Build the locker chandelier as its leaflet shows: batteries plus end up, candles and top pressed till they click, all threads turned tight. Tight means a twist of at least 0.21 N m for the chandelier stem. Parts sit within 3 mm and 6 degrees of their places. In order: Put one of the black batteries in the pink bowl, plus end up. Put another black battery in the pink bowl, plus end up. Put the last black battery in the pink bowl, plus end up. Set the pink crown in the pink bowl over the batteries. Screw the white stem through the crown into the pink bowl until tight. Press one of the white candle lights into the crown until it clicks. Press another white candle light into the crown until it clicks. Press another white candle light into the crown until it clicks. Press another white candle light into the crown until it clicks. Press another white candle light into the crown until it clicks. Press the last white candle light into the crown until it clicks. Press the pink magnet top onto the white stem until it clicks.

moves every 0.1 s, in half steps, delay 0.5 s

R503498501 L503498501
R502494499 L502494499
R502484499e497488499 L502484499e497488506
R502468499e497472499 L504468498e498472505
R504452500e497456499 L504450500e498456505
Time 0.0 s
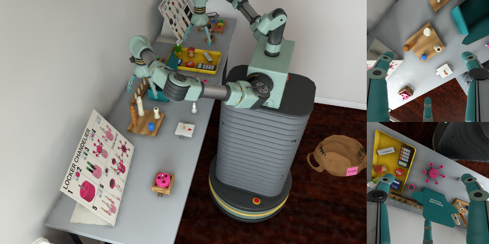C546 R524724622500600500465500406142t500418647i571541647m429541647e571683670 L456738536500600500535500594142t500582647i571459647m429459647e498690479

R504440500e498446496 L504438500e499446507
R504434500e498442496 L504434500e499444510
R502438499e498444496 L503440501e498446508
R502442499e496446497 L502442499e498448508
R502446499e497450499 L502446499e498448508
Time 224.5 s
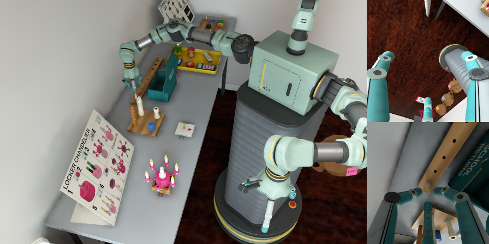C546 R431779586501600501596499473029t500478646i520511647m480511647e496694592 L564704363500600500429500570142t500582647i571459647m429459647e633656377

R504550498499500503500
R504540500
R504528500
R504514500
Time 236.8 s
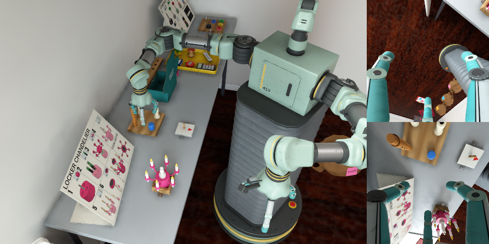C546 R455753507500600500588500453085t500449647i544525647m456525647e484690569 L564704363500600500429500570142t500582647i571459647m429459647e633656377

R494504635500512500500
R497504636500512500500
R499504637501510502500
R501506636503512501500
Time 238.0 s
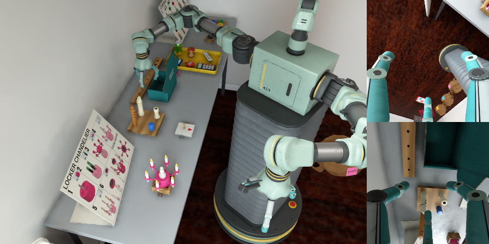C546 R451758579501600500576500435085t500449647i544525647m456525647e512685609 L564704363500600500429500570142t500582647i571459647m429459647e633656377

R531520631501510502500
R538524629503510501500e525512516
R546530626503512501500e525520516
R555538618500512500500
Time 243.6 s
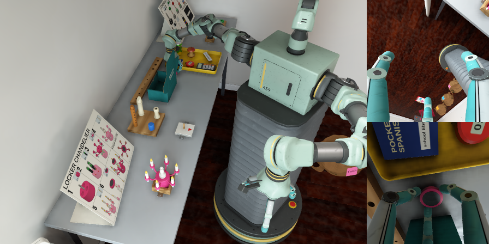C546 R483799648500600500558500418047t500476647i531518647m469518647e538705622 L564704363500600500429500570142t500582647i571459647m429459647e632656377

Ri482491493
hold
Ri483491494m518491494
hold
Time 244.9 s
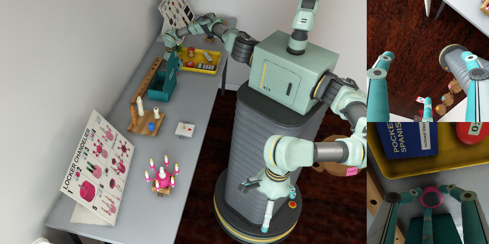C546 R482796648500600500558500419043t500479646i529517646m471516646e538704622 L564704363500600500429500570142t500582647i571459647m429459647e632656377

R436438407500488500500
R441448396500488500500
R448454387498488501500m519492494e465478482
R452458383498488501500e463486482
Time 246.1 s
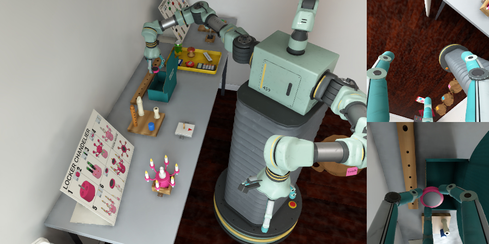C546 R457765608499600500572501431043t500479646i530516646m471517647e524686617 L564704363500600500429500570142t500582647i571459647m429459647e633656377

R509470370498486501500
R515470369499488498500
R523472371499488498500t500511495i482492494m518491493
R528474371500488500500
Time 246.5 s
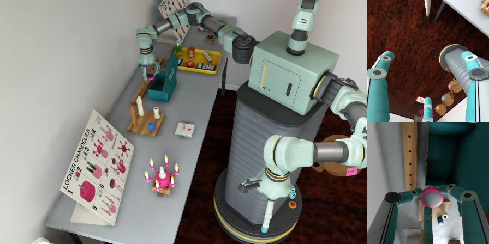C546 R453760586499600501577501436043t500479646i530516646m471517647e517685613 L564704363500600500429500570142t500582647i571459647m429459647e633656377

R533476373500488500500
R538476373500488500500
R540480373500488500500
R540482373500486500500
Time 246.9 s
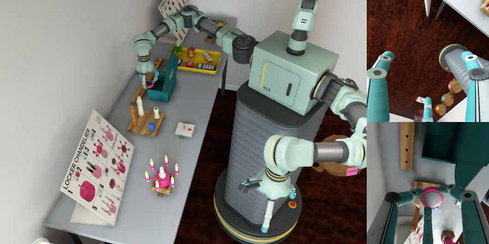C546 R454756566499600500581501442043t500479646i530516646m471517647e511685609 L564704363500600500429500570142t500582647i571459647m429459647e633656377

R540486373498486501500e440510423
R539488372497488499500e439508413
R539492372499488498500e440508403
R537496371500488500500e442510393
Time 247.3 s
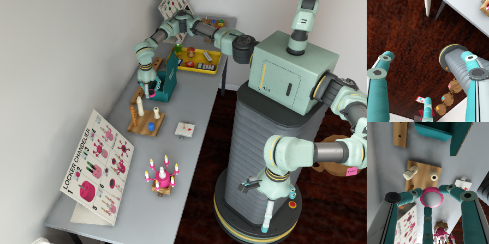C546 R460752541499600500586501448043t500479646i529517646m471517647e501688598 L564704363500600500429500570142t500582647i571459647m429459647e633656377

R532498371500488500500e447512390
R529498368498488501500e452508383
R525502370498488501500
R524504369498486501500
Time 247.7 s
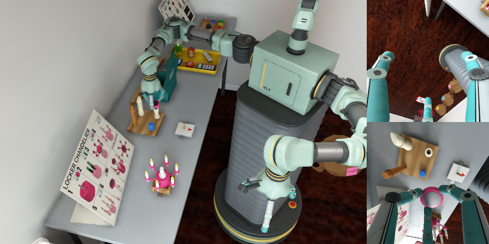C546 R465751521499600500589500454043t500479646i529517646m471517647e493689589 L564704363500600500429500570142t500582647i571459647m429459647e633656377

R521508370500488500500
R520512369500488500500
R515514369500488500500
R515516369498488501500
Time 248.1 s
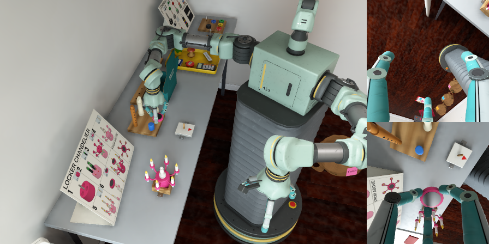C546 R471751495499600500592501462043t500479646i529517646m471517647e482691565 L564704363500600500429500570142t500582647i571459647m429459647e633656377

R512518375498488501500m519492493
R511518382498488501500
R509520399
R507518417498494501500
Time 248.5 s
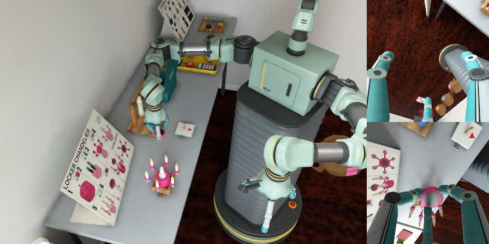C546 R474753472500600500595500469043t500479646i529517646m471517647e478693542 L564704363500600500429500570142t500582647i571459647m429459647e633656377

R505518443
R502516462
R502510483
R502504495
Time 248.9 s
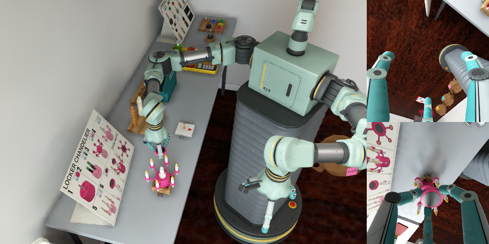C546 R475757451500600500597500476043t500479646i530517646m471517647e480695521 L564704363500600500429500570142t500582647i571459647m429459647e633656377

hold
hold
hold
hold
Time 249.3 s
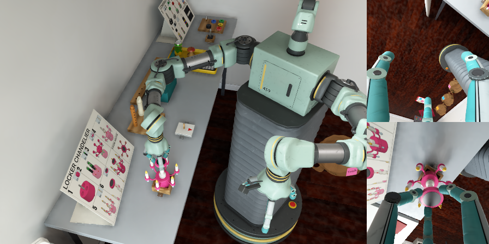C546 R475760442500600500597500477043t500479646i530517646m471517647e482697513 L564704362500600500429500570142t500582647i571459647m429459647e633656377

Rt500510496i481492493m519492493
R500498504
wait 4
R503502501
R504506503
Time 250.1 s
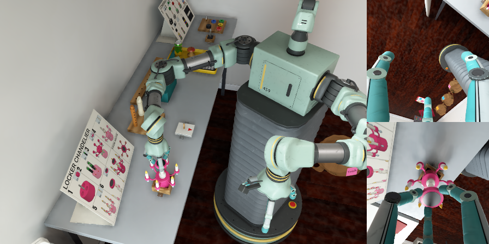C546 R475761442499600499597500477043t500479646i529517646m471517647e482697513 L564704362500600500429500570142t500582647i571459647m429459647e633656377

R504510503
R502508504
R501508502
R501508502
R503508501
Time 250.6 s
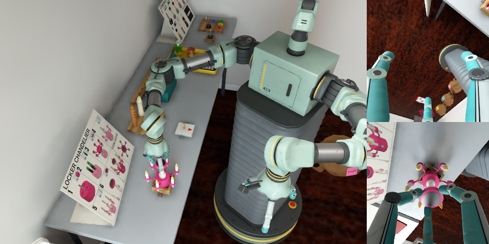C546 R475761442499600499597500477043t500479646i529517646m471517647e482697513 L564704363500600500429500570142t500582647i571459647m429459647e633656377

R504506503
R502504504
hold
hold
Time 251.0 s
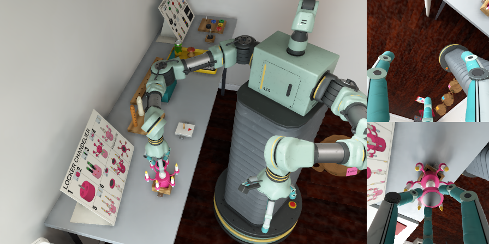C546 R475763442499600499597500477043t500479646i529517646m471517647e482698513 L564704363500600500429500570142t500582647i571459647m429459647e633656377

hold
R501500502
R501504502
R503506501
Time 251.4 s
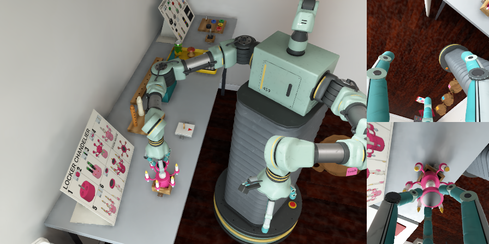C546 R475765442499600499597500477043t500479646i529517646m471517647e482700513 L564704363500600500429500570142t500582647i571459647m429459647e633656377

R503506501
R502506504
R502508504
hold
hold
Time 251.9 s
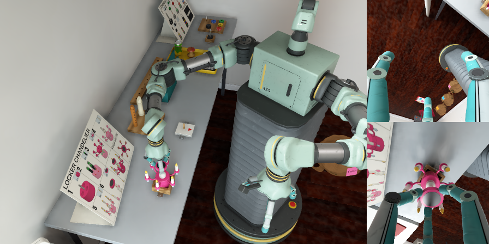C546 R475765442500600499597500477043t500479646i529517646m471517647e482700513 L564704363500600500429500570142t500582647i571459647m429459647e633656377

hold
R502508504
R502510504
hold
R502510504
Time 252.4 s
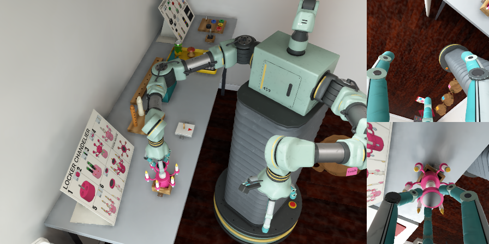C546 R475766442500600499597500477042t500479646i529517646m471517646e482700513 L564704363500600500429500570142t500582647i571459647m429459647e633656377

R502512504
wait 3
R502504504t500507497i486494496m515495496
R502498504t500502499i495498499m505498499
R502490504503500501500t500499500i501500500m499500500
R502478504t500498500i502501500m498501500
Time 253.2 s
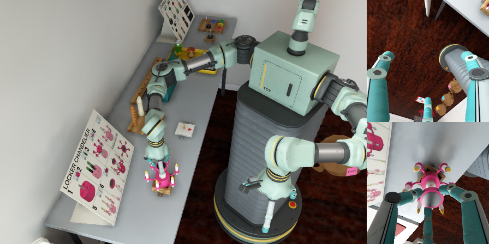C546 R475766442500600499597500477042t500479646i529517646m471517646e482701513 L564704363500600500429500570142t500582647i571459647m429459647e633656377

R502458504t500497500i502501500m498502500
R505436504502500499500t500496500i503502500m497502500
R511418512t500482500i510506500m490506500
R520406521t500477500i515509500m486508500
R531398531t500481500i511506500m490505500
R540396540i504502500m497502500
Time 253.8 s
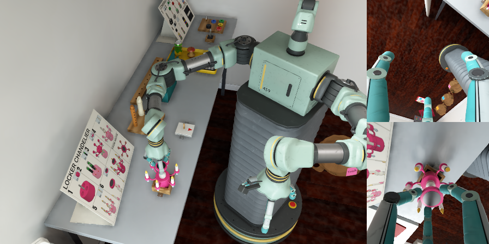C546 R475764442499600500597501477047t500477646i532518646m469518646e482700513 L564704362500600500429500570142t500582647i571459647m429459647e633656377

R550410550i498499500
R555432559m501499500
R554466557t500499500
R547494549
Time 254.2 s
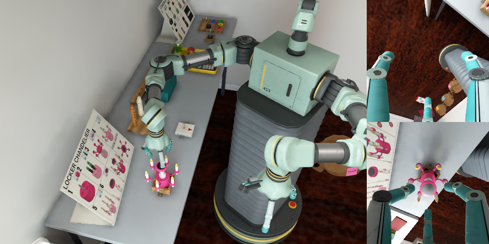C546 R477751444500600501597500477077t500458646i542524646m459524647e481692514 L564704363500600500429500570142t500582647i571459647m429459647e633656377

R533516535
R519522522
R507516510
R505508504
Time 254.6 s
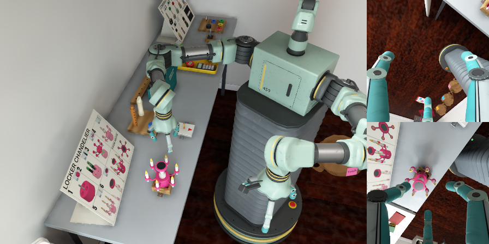C546 R486736453499600500597501477082t500452646i543525646m457525647e480683521 L564704363500600500429500570142t500582647i571459647m429459647e633656377

hold
hold
hold
hold
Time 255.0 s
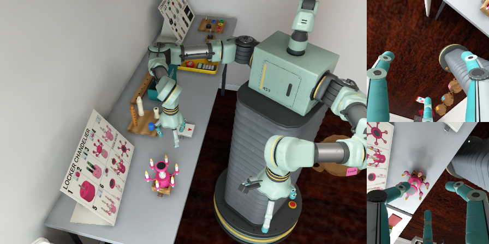C546 R491739458500600501597500477082t500451646i542524646m457524647e479685527 L564704363500600500429500570142t500582647i571459647m429459647e633656377

hold
hold
hold
hold
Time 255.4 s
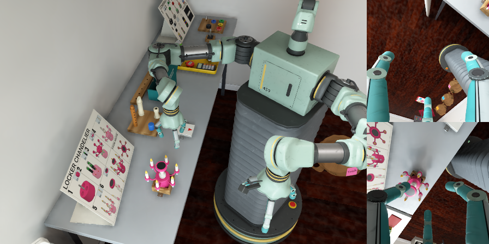C546 R491739458500600501597500477082t500451646i542524646m457524647e479685527 L564704363500600500429500570142t500582647i571459647m429459647e633656377

hold
hold
hold
hold
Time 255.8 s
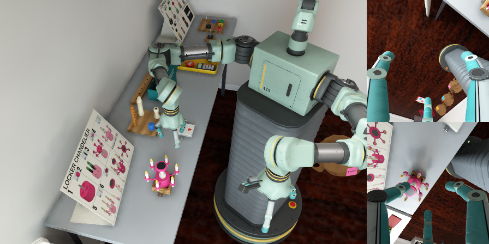C546 R491739458500600501597500477082t500451646i542524646m457524647e479685527 L564704363500600500429500570142t500582647i571459647m429459647e633656377

hold
hold
hold
hold
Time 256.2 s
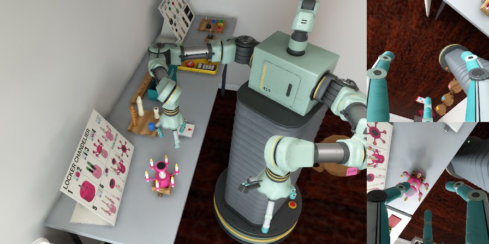C546 R491739458500600501597500477082t500451646i542524646m457524647e479685527 L564704363500600500429500570142t500582647i571459647m429459647e633656377

done
